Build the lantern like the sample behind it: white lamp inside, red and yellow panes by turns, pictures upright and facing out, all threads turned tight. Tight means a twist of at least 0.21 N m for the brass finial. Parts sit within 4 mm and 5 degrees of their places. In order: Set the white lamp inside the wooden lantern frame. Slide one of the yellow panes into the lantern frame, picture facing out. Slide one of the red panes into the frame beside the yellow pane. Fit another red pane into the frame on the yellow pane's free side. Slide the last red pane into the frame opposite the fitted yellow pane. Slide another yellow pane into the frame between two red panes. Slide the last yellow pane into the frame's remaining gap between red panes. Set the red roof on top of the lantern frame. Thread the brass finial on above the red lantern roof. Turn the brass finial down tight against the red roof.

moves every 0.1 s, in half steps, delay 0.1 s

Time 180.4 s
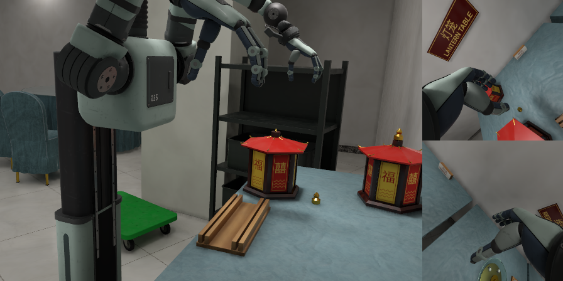C513 R506506384500600500593500464081t513490603i518589604m503590605r489590602e469442452 L568512532500600500406500535051t513493604i518429605m503429605r489429602e484439527

L500500508500500500500 B498511534
B498514541
B497516549
B496518555
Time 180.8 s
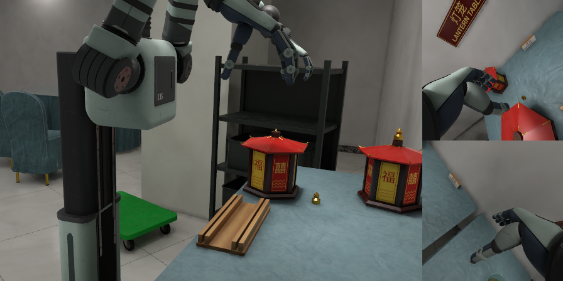C513 R521506398499600500597500475081t513490603i518589604m503590605r489590602e475442460 L566512552500600500403500524051t513493604i518429605m503429605r489429602e483439536

B496520562
B496522567
B495523570
B494525574
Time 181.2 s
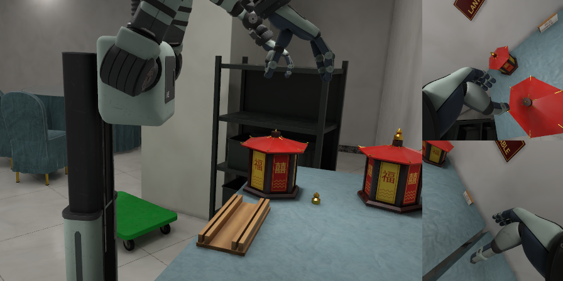C513 R542506425499600500600501494081t513490603i518589604m503590605r489590602e485442477 L556512584500600500400500505051t513493604i518429605m503429605r489429602e478439552

B494526578
B495526579
B494526581
B494526582
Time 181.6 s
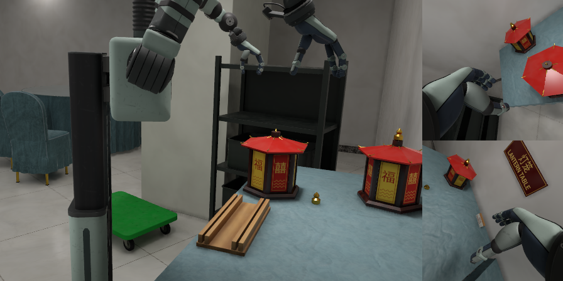C513 R559506464500600499598501518081t513490603i518589604m503590605r489590602e492442500 L536512622500600500402500482051t513493604i518429605m503429605r489429602e468439572

B494526582
B494526579
B494525577
B495524573
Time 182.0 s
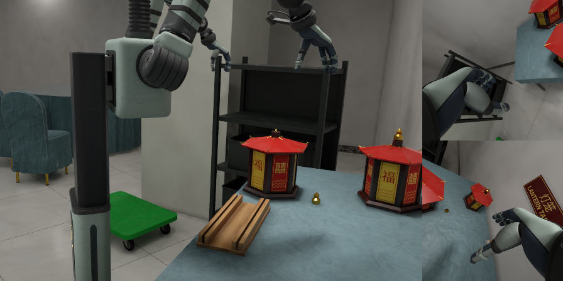C513 R568506506500600499591501541081t513490603i518589604m503590605r489590602e494442525 L506512654500600500409500458051t513493604i518429605m503429605r489429602e453439589

B496523570
B496522566
B496519559
B496517553
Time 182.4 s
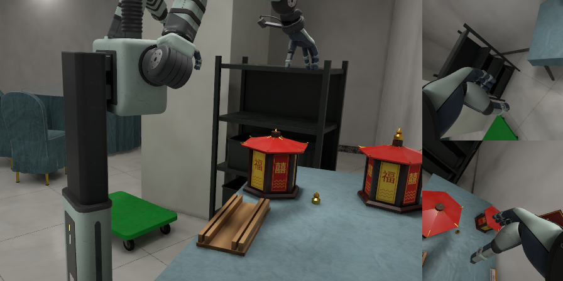C513 R567506544500600499580501559081t513490603i518589604m503590605r489590602e490442547 L476512675501600500420500440051t513493604i518429605m503429605r489429602e437439600

B497515546
B498513538
B498510531
B498507523
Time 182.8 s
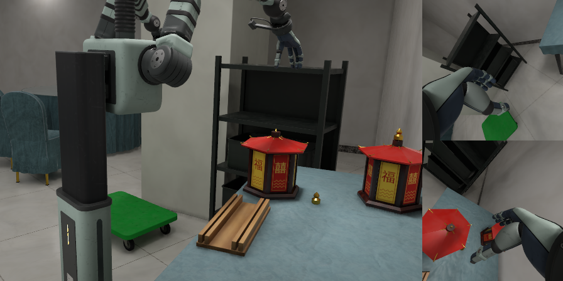C513 R562506567500600499572500570081t513490603i518589604m503590605r489590602e485442561 L454512685501600500429500430051t513493604i518429605m503429605r489429602e424439606

B499505514
B500502507
hold
hold
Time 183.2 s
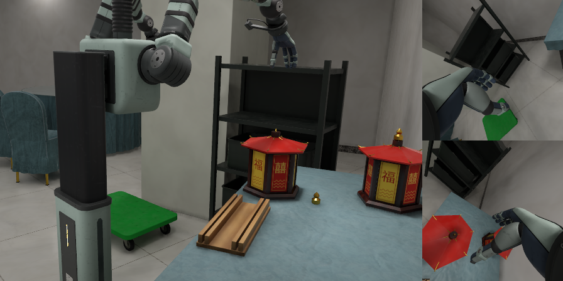C513 R560506573500600499569500572081t513490603i518589604m503590605r489590602e483442565 L448512687501600500432500427051t513493604i518429605m503429605r489429602e420439607

hold
hold
hold
E499499
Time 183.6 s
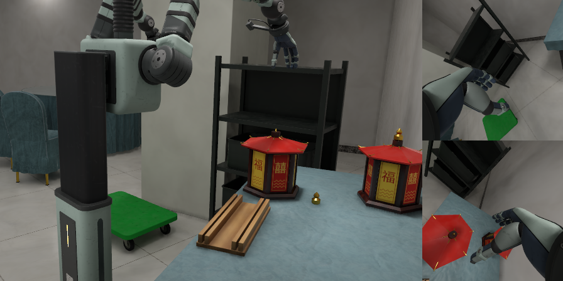C513 R560506572500600499569501572081t513490603i518589604m503590605r489590602e483442565 L448512687500600500431500427051t513493604i518429605m503429605r489429602e420439607

E487497
E463493
E431488
E399482
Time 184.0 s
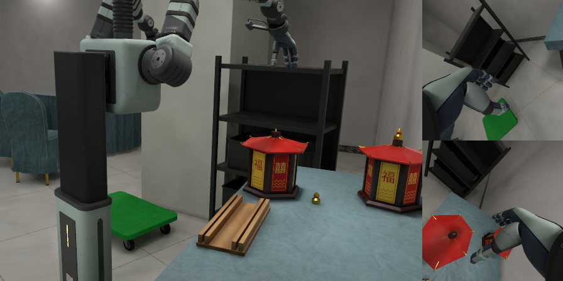C513 R560506573500600499569500572081t513490603i518589604m503590605r489590602e483442565 L448512687500600500432500427051t513493604i518429605m503429605r489429602e420439607

E373478
E356475
E348473
E351474
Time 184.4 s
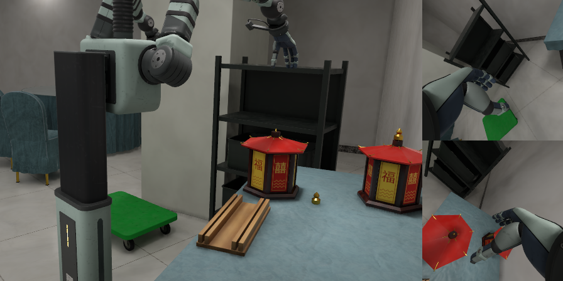C513 R560506573500600499569500572081t513490603i518589604m503590605r489590602e483442565 L448512687500600500432500427051t513493604i518429605m503429605r489429602e420439607

E365476
E388480
E418485
E452492
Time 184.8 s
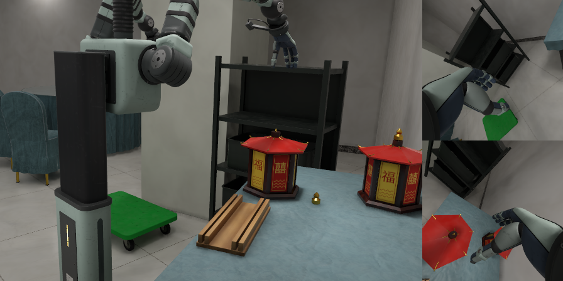C513 R560506573500600499569500572081t513490603i518589604m503590605r489590602e483442565 L448512687500600500432500427051t513493604i518429605m503429605r489429602e420439607

hold
hold
hold
hold
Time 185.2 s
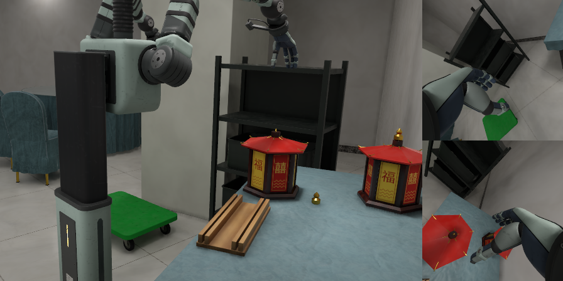C513 R560506573500600499569500572081t513490603i518589604m503590605r489590602e483442565 L448512687500600500432500427051t513493604i518429605m503429605r489429602e420439607

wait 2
R507492493t500502501i500498501m500498500r500498500
R517494488500498500500t500505501i500495501m500494500r500495500
R526534485500496500500t500508501i500492501m500491500r500492500
R534578482500494500500t500510500i500490500m500490500r500490500
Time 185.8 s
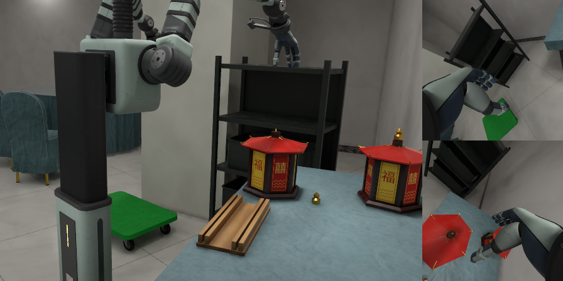C513 R562505572500600499569501573081t513492604i518586605m503587605r490587602e485441563 L448512687500600500432500427051t513493604i518429605m503429605r489429602e420439607

R538602480502494500500t500511500i500490500m500490500r500489500
R538610480502494500500t500511500i500490500m500489500r500489500
R536608480500494498500t500504500i500498500m500499500r500494500
R536606480500496498500t500509500i500495500m500497500r500496500e586554498
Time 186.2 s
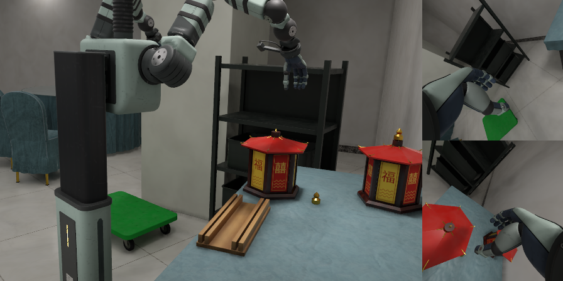C513 R570526568499600500565500576057t513505604i518574605m503574605r490574602e501447562 L448512687500600500431500427051t513493604i518429605m503429605r489429602e420439607

R534606480500496500500t500502500i500498500m500498500
R534608482500494500500t500503500m500498500
R536608482502494498500t500509499i500495499m500496499r500499500
R536606480502496498500t500499500i500500499m500499500
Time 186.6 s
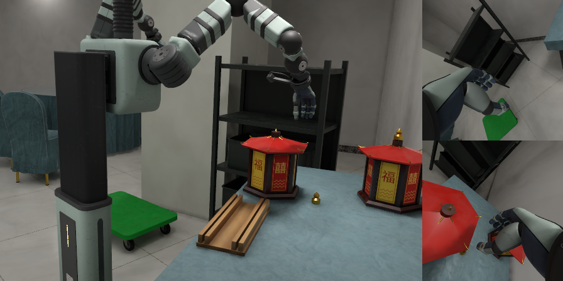C513 R579550563500600499562501578048t513510605i518570605m503572605r490570602e520459560 L448512687500600500431500427051t513493604i518429605m503429605r489429602e420439607

R534608480500496500500i500501500m500499500
R534608482500494500500
R532606484500494498500t500498500m500499500
R530608485500496498500i500499500
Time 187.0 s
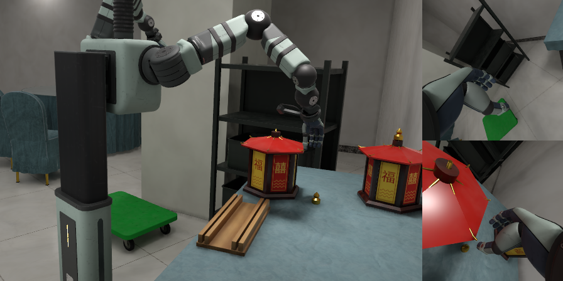C513 R587574559500600500559501581048t513510604i518570605m503570605r490570602e535477553 L448512687500600500431500427051t513493604i518429605m503429605r489429602e420439607

R526602485500496498500
R523596485
R515574490502498500500
R508552495
